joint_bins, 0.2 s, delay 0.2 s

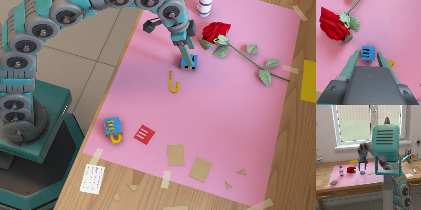R joints -28 5 0 14 -6 29 15, 558 233 55, 34 7 -94, 20 -98 0, 51. Torso joints 186. Camera 640 -513 1105, -10 46 -88, 95 30 5

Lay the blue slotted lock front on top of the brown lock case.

128 126 128 127 128 132 127 163 128
